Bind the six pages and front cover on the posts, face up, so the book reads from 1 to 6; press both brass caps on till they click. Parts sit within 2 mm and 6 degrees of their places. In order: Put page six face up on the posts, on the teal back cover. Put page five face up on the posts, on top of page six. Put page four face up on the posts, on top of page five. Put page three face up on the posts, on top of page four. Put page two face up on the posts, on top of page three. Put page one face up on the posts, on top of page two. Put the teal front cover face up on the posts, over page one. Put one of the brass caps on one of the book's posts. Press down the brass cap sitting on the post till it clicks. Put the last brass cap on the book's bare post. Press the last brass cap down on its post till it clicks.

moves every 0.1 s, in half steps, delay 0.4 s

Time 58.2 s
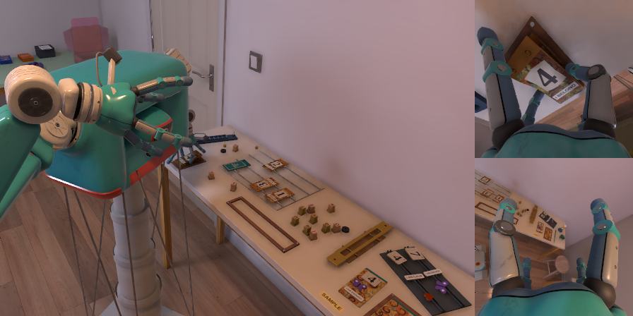C530 R474571404581534547545515412126t500427623i572500623m500572623r428500623e393612363 L453720624502600500561499421052t500533623i591500613m500467623r407500611e395652584

Lt500506500i503500497m500495500r499500499
Lt500504500i504500496r498500498
Li503500497
Lr497500497
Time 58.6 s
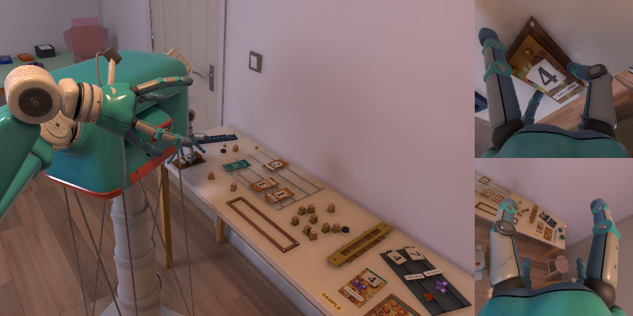C530 R474571404581534547545515412126t500427623i572500623m500572623r428500623e393612363 L453720624502600500561499421057t500535623i590500614m500465623r407500611e395652584

Li504500497
Li504500497
hold
Li503500497
Li503500497
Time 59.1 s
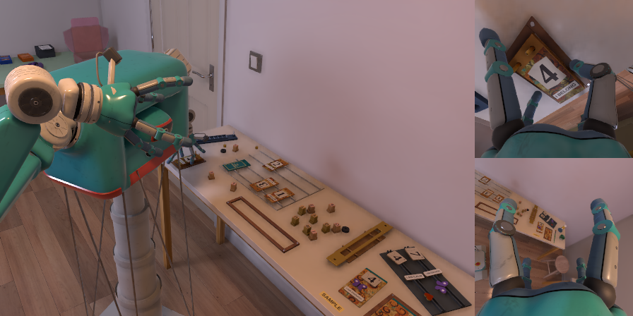C530 R474571404581534547545515412126t500427623i572500623m500572623r428500623e393612363 L453720624502600500561499421066t500540623i590500614m500461623r407500611e395652584

L500496500i503500497
L500480500i502500498
L501462498500504500500
L512452492500516500500
L529450485500530500500i502500498
